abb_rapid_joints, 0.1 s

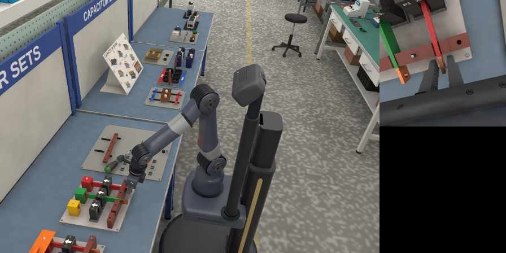R joints -35 17 106 -12 46 43, 402 196 849, 26 -1 -97, -1 -100 0, 18. Torso joints 361. Base. Camera 87 1188 1945, 6 -81 -58, -99 -13 8
MoveAbsJ [-34.6,17.3,105.6,-12.3,45.5,42.8], vmax, fine, tool0;
g_MoveTo 17.9;
Set_torso [361.1];
Set_base [0.0,0.0,0.0];

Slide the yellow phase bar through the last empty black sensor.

MoveAbsJ [-34.6,15.6,104.1,-11.8,48.8,42.5], vmax, fine, tool0;
Set_base [0.2,0.0,0.0];
